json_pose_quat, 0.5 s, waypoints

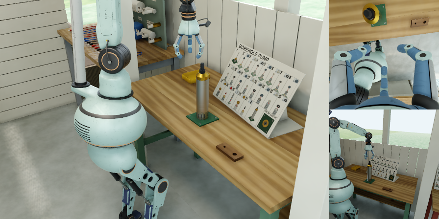R 176 -262 376, 0 0 -100, -80 -60 0, 70, tips 0 -43 147, 37 21 147, -37 21 146. Base. Camera -880 -1169 880, 61 62 -49, 69 -72 -6
{"arm": {"position": [0.176, -0.262, 0.376], "rotation": [0.002, -0.895, 0.446, -0.001], "gripper": 0.070, "thumb": [0.000, -0.043, 0.147], "index": [0.037, 0.021, 0.147], "middle": [-0.037, 0.021, 0.146]}, "base": [0.000, 0.000, 0.000]}

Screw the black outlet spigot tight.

{"done": true}
